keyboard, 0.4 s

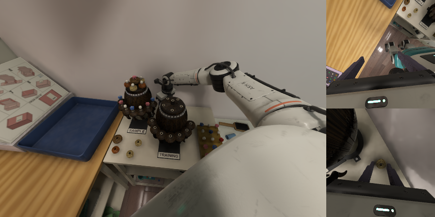R 0 574 582, -13 98 12, 71 1 70, 48. L -333 89 -140, 0 100 0, 83 0 56, 128. Base. Head -34 45. Camera 600, 0 71 71, 100 0 0

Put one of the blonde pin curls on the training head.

R> f7
